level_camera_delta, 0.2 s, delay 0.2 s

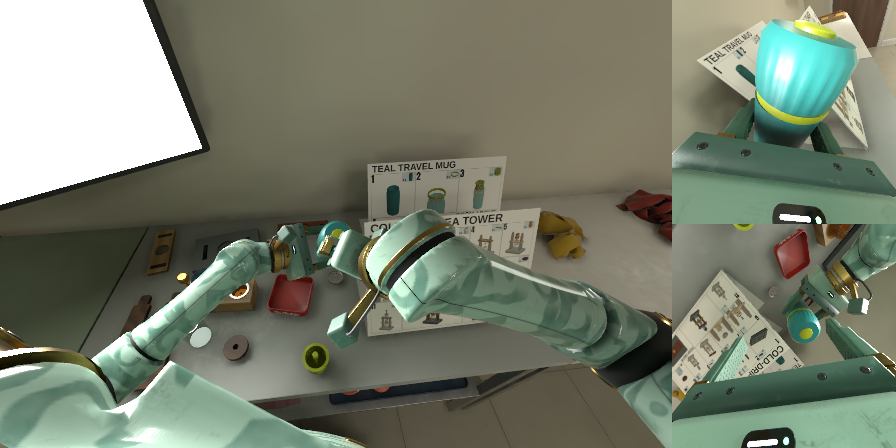R 34 343 237, -18 81 56, -90 -37 25, 110. L -3 459 379, 87 26 42, 26 48 -84, 67. Base. Head 22 46. Camera 667, 0 72 70, 100 0 0

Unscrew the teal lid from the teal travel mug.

R495523518501500500500 L518507455514511506489 B500500500
